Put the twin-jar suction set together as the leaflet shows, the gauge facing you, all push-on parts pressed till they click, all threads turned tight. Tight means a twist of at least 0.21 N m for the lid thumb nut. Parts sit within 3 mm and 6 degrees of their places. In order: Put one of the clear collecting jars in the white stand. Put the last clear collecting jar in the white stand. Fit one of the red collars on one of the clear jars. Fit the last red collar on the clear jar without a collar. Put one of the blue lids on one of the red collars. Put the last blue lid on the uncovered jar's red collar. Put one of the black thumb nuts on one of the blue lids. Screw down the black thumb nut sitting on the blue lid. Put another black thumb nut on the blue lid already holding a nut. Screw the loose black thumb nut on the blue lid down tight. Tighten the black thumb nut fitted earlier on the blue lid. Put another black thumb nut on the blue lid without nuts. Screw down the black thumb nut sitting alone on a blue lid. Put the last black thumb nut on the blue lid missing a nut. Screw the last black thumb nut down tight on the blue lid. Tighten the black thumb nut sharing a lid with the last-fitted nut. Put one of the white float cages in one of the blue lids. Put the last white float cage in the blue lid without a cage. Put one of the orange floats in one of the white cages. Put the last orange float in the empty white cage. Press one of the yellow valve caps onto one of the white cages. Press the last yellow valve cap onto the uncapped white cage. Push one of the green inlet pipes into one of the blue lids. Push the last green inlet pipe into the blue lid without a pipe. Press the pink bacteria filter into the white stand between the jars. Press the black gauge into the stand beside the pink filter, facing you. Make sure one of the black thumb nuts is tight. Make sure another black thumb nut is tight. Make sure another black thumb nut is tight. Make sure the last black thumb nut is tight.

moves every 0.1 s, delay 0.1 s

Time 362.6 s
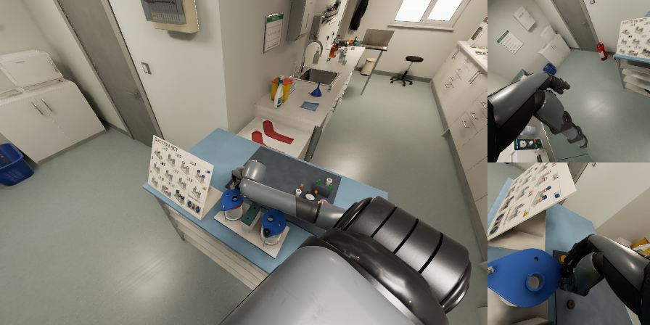C546 R495666376502600500448501585033t517522623i526571625m506571625r487540563e576611299 L355558218501600499562499421096t517513622i529394623m506393625r482393621e407570145 E462545

R501499501499455501500t500501500r500500502
R501499502499458501500
R501498502500471501500r500500501
hold
R500499499499498501500
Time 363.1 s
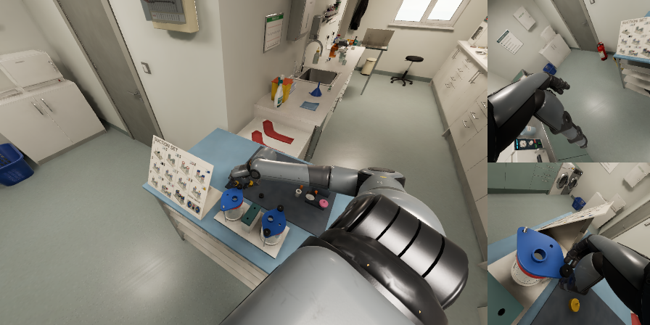C546 R495666375501600501405501532032t517522623i526571625m506571625r487540566e583589315 L355558218501600499562499421096t517513622i529394623m506393625r482393621e407570144 E462545

hold
R501499500
Ri500499500m500498500
Rt500505500i500496500m500495500
R500501500m500495500
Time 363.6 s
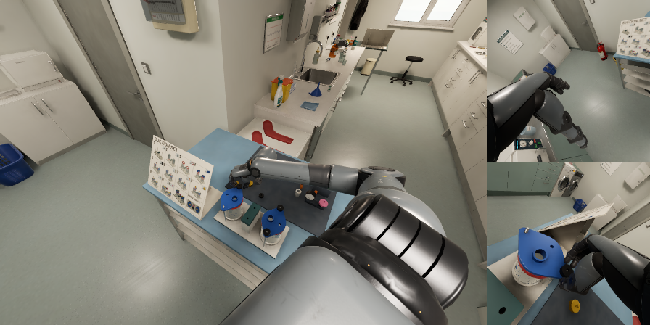C546 R495666376500600500405500532031t517523623i526570625m506570625r487540567e583589316 L355558218501600499562499421096t517513622i529394623m506393625r482393621e407570145 E462545

R500501500500502499500i500496500m500494500
R500500499500504500500t500504500i500495500m500494500
R500500499500515500500t500499500i500501500m500494500
R500501499500530500500t501503500i500499500m500498499
R500501499500540500500t501509498i500496499m500497498r500500498
